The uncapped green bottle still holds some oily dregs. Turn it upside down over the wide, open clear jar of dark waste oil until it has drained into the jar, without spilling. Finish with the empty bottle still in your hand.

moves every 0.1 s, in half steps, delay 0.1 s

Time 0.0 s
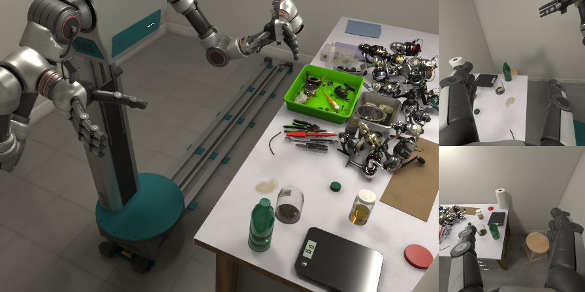C541 R452621401588530464463498407126t500425645i523574647m500574647r477574647e358673436 L544640521476521405406519528126t500576645i523426647m500426647r477426647e504684605

hold
R509504498t500506500i500494500m500494500r500494500
R522510498t500511500i500489500m500489500r500489500
R544526499500498500500t500511500i500489500m500489500r500489500
R570546499502496499500t500508500i500495500m500495500r500495500
R582562502500494497500t500507502i500497501m500497501r500497501
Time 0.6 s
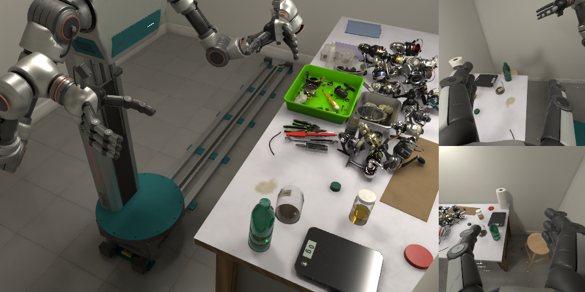C541 R462627401589530465464499407108t500436646i523562647m500562647r477562647e361674436 L544640521476521405406519528126t500576645i523426647m500426647r477426647e504684605

R582572508t500497500i500499500m500499500r500499500
R574576514499496498500t500500499i500497499m500497499r500497499e533538536
R569580517500496497500t500501498i500498499m500498499r500498499
R566584520500496497500t500503500i500501500m500501500r500501500
R562586521500496500500t500516501i500493501m500493501r500493501
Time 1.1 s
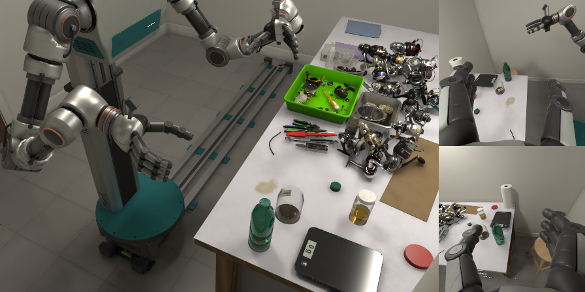C541 R482648405591528469468499405104t500438645i523560647m500560647r477560647e369684445 L544640521476521405406519528126t500576645i523426647m500426647r477426647e504684605

R557590522500496500500t500501500i500499500m500499500r500499500
R556592523500496497500t500506500i500496500m500496500r500496500e518530547
R551594524500496497500t500494498i500503499m500503499r500503499e517526545
R548594523502496499500t500496499e514520537
R546596523502496499500e510514530
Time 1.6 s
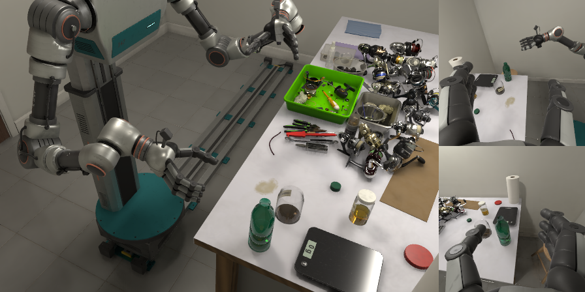C541 R497672411592528473472500404099t500441645i523558647m500558647r477558647e373690456 L544640521476521405406519528126t500576645i523426647m500426647r477426647e504684605

R544596521500496500500e509510521
R542598518499496498500e509506511
R539600518500496497500e508500497
R535594513502494499500e505494481
R529582508e507486464
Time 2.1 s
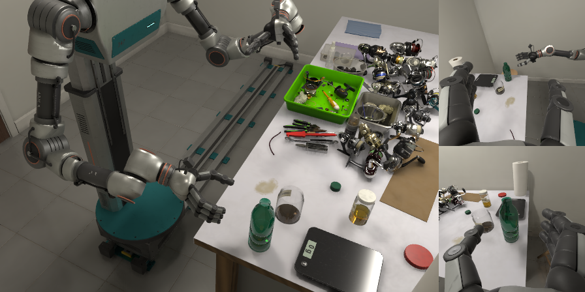C541 R509699416594526477476500403102t500440645i523559646m500559646r477559646e376691457 L544640521476521405406519528126t500576645i523426647m500426647r477426647e504684605

R520564502500498500500e504484459
R513544500500498500500e502484463
R506522498e502488476
Re500494490
R498502501e499500498
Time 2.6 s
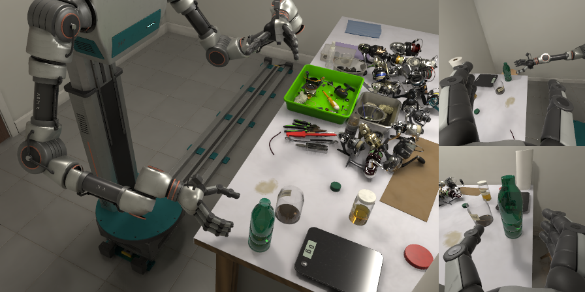C541 R512709416594526478478500403102t500440645i523559646m500559646r477559646e376688449 L544640520476521405406519528126t500576645i523426647m500426647r477426647e504684605

Re500502503
R500500500
Rt500501500i500499500m500499500r500499500
R510502497t500506500i500494500m500494500r500494500
R528504494
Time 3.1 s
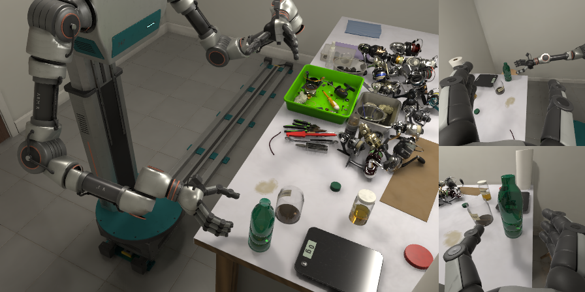C541 R513709416594526478478500403099t500441645i523558646m500558646r477558646e377688449 L544640521476521405406519528126t500576645i523426647m500426647r477426647e504684605

R550508489t500504500i500494500m500494500r500494500e548498480
R569516485i500494500m500494500r500494500e566490464
R575518482500498500500t500501500i500494500m500494500r500494500e572478449
R569518485t500502500i500494500m500494500r500494500e567458430
R549514488500500500500t500503500i500494500m500494500r500494500e555450430
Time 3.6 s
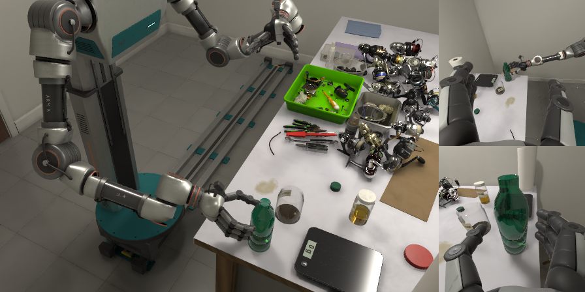C541 R530713413594526479479500402086t500445645i523549646m500549646r477549646e394683437 L544640520476521405406519528126t500576645i523426647m500426647r477426647e504684605

R530508490t500504500i500494500m500494500r500494500e537456446
R514506495t500505500i500494500m500494500r500494500e521474468
R505504496t500505500i500495500m500495500r500495500e509490488
Rt500505500i500495500m500495500r500495500e502498499
Rt500505500i500495500m500495500r500495500e500500500
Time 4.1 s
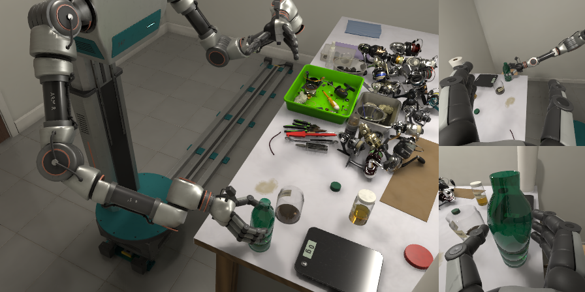C541 R534714411594526479478500402073t500450645i523541646m500541646r477541646e399676429 L544640520476521405406519528126t500576645i523426647m500426647r477426647e504684605

Rt500505500i500495500m500495500r500495500e500500500
Rt500505500i500495500m500495500r500495500e500500500
Rt500504500i500495500m500495500r500495500e500500500
Rt500505500i500495500m500495500r500495500e498502501
Rt500505500i500495500m500495500r500500501e498500501
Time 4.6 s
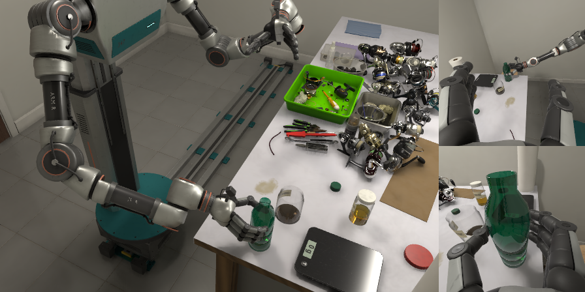C541 R534714411594526479478500402061t500455645i523534646m500534646r477535646e399676429 L544640520476521405406519528126t500576645i523426647m500426647r477426647e504684605

Rt500500499i500495500m500500501r500501500e500500500
Rt500501500i500500501m500499500r500499500e500500500
Rt500509499i500497499m500495499r500495499e500500500
Rt500518498i500493498m500491498r500491498e500500500
Rt500522497i500490498m500490498r500489498e500500500
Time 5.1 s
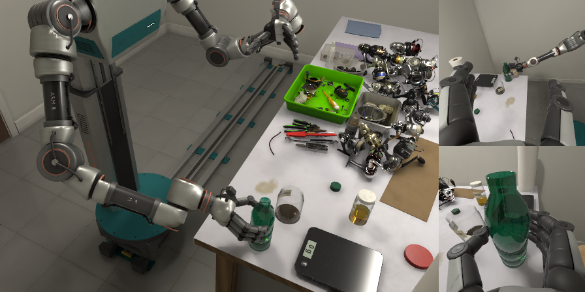C541 R534714411594526479478500402058t500457645i523532646m500533646r477534646e399676429 L544640520476521405406519528126t500576645i523426647m500426647r477426647e504684605

Rm500490498e500500500
Rt500521496i500489498m500488498r500488498e500500500
Rt500521497e500500500
Re500500500
Re500500500
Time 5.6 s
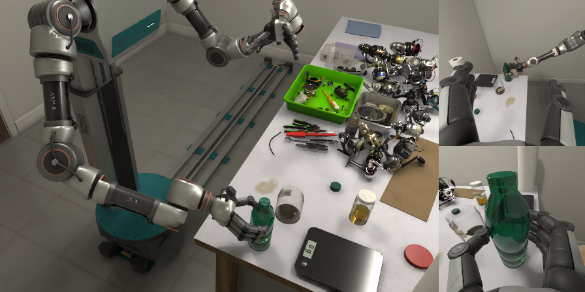C541 R534714411594526479478500402057t500458645i523532646m500533646r477534646e399676429 L544640520476521405406519528126t500576645i523426647m500426647r477426647e504684605

Re500500500
hold
R510488513502498499500e503530536
R508478517503500500500e499570594
R493478518511500501500e497576616
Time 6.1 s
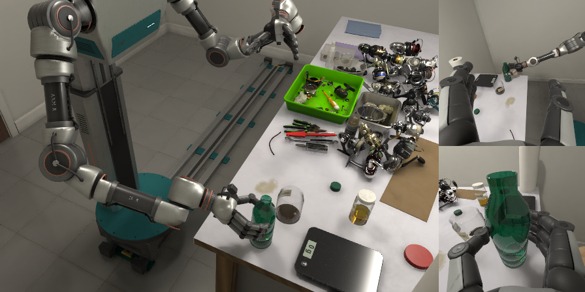C541 R536712414595526480479501402057t500458645i523532646m500533646r477534646e399683438 L544640520476521405406519528126t500576645i523426647m500426647r477426647e504684605

R485476527524498504500e498552592
R492476539532498506500
R497480545533498507500
R502482552532496506500
R505484559534496504500
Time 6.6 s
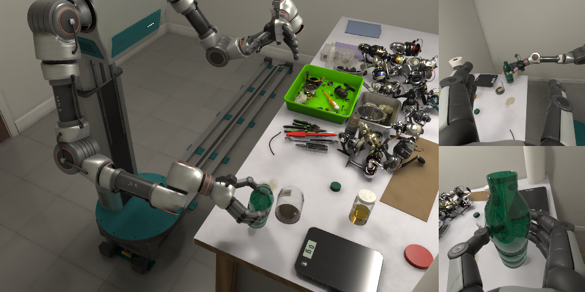C541 R534706425593535491481527406057t500458645i523532646m500533646r477534646e400692455 L544640520476521405406519528126t500576645i523426647m500426647r477426647e504684605

R510484565535496506500
R514484570533496507500e524510534
R520484571532496506500e528510536
R524488573534496504500e531508534
R530490575535494506500e539504531
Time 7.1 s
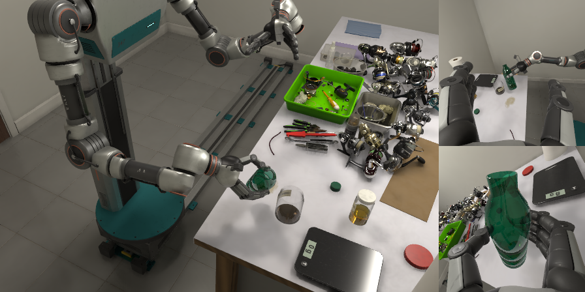C541 R537703444591541506481554418057t500458645i523532646m500533646r477534646e406695464 L544640520476521405406519528126t500576645i523426647m500426647r477426647e504684605

R539492576533494507500e544502531
R546492576533496507500e553498532
R555494574533496507500e559494533
R553496562528496504500
R543498545521498504500
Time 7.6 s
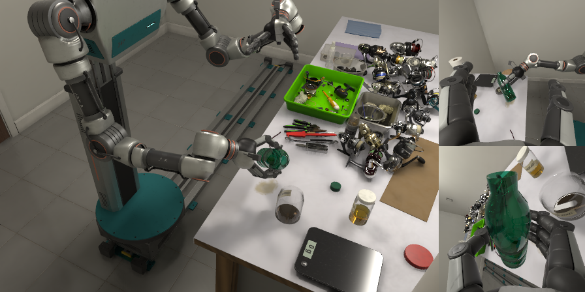C541 R550701464588542522480575437057t500458645i523532646m500533646r477534646e420694473 L544640521476521405406519528126t500576645i523426647m500426647r477426647e504684605

R526498528512498503500
hold
hold
hold
hold
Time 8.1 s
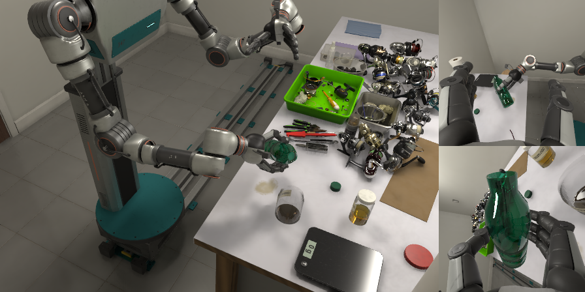C541 R553701468587542525480578441057t500458645i523532646m500533646r477534646e423693474 L544640520476521405406519528126t500576645i523426647m500426647r477426647e504684605

R500502497508502501500
R502504496517504502500
R502506493524506504500
R505506491531510507500
R507508489533510507500
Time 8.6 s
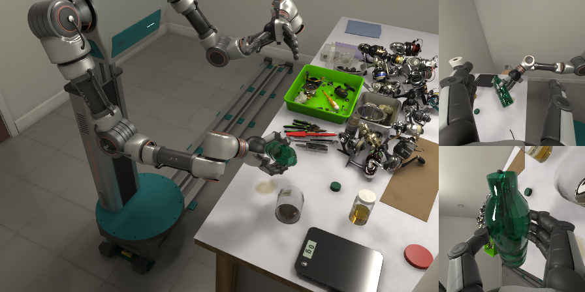C541 R554702466587540528474586457057t500458645i523532646m500533646r477534646e425693475 L544640520476521405406519528126t500576645i523426647m500426647r477426647e504684605

R505508491533510507500e517496515
R506506488533510507500
R507504489534512504500
R508502491532512503500
R507502492532512503500
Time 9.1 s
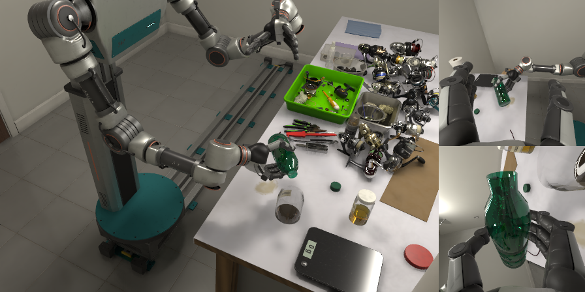C541 R556704464588535532467594489057t500458645i523532646m500533646r477534646e429692479 L544640520476521405406519528126t500576645i523426647m500426647r477426647e504684605

R508498494534512501500
R508496494534512501500
R508494494533512500500
R509492493533514500500e514496525
R508490491533514500500e516496523
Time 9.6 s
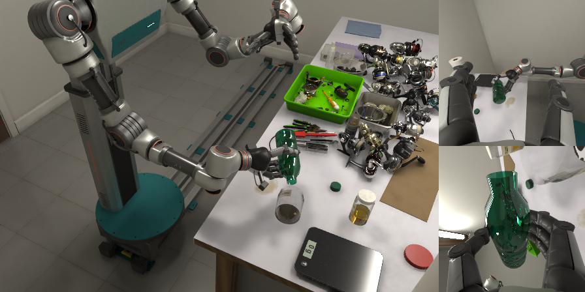C541 R558702462591526531466591523057t500458645i523532646m500533646r477534646e432691483 L544640520476521405406519528126t500576645i523426647m500426647r477426647e504684605

R508488491533512497500e513496520
R507486489532512496500
R506486488535512496500e506498508
R505488486535510496500e500500497
R503488485534510494500e503500500
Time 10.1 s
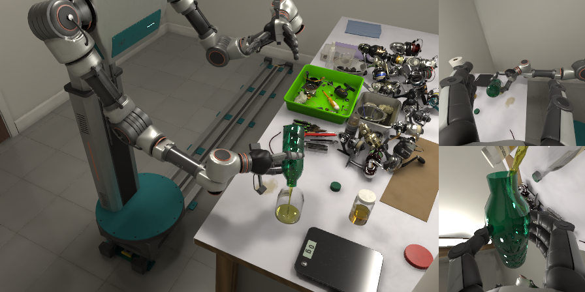C541 R560698459595514528473579554057t500458645i523532646m500533646r477534646e434690486 L544640521476521405406519528126t500576645i523426647m500426647r477426647e504684605

R502486483532510493500e502500503
R502486483532510493500e499500498
R501488482534510494500e498500494
R500488480535508493500e500500497
R500488480534508491500e505498504
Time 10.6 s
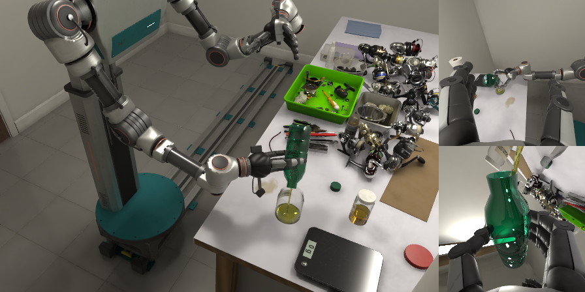C541 R561694454598500522482559579057t500458645i523532646m500533646r477534646e434690486 L544640521476521405406519528126t500576645i523426647m500426647r477426647e504684605

R500488480533508490500e505498504
R498490478533506490500e504498502
R497492477534506491500e507498502
R497492477535506490500e505498504
R496494478534506489500e506498501
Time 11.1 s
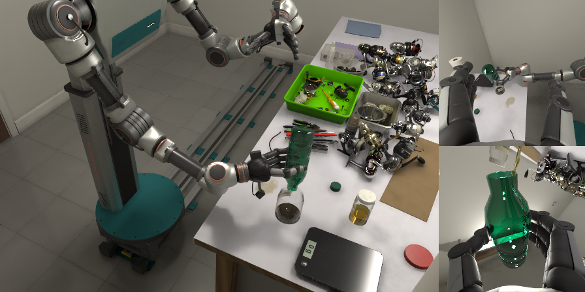C541 R560691447598486514491532594057t500458645i523532646m500533646r477534646e435690486 L544640520476521405406519528126t500576645i523426647m500426647r477426647e504684605

R496496478533504490500
R496496478533502490500
R496496478531502491500e504498495
R497498482527502492500
R497500487518502494500
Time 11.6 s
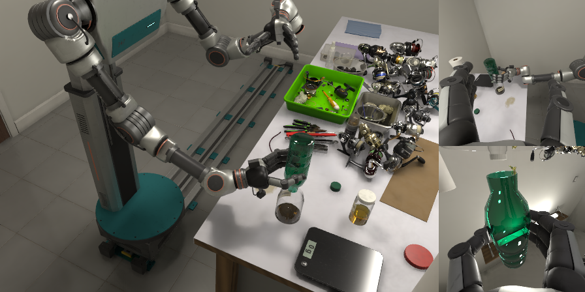C541 R559690441596474506495503600057t500458645i523532646m500533646r477534646e437689486 L544640520476521405406519528126t500576645i523426647m500426647r477426647e504684605

R499498493510500497500
R499500496504500499500
R499500498
hold
hold
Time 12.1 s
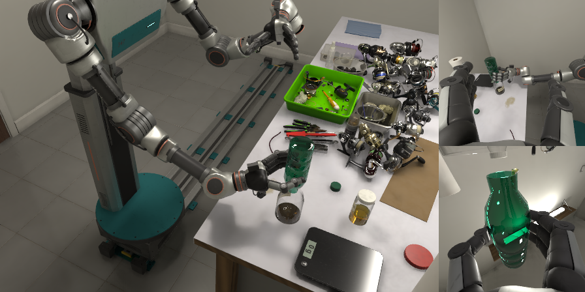C541 R559690440596473505495498600057t500458645i523532646m500533646r477534646e437688486 L544640520476521405406519528126t500576645i523426647m500426647r477426647e504684605

hold
hold
hold
hold
hold
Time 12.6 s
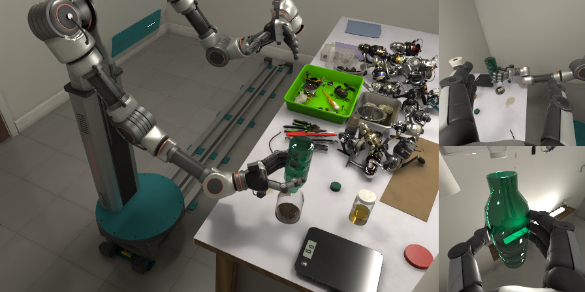C541 R559690440596473505495498600057t500458645i523532646m500533646r477534646e437688486 L544640520476521405406519528126t500576645i523426647m500426647r477426647e504684605

hold
hold
hold
hold
hold
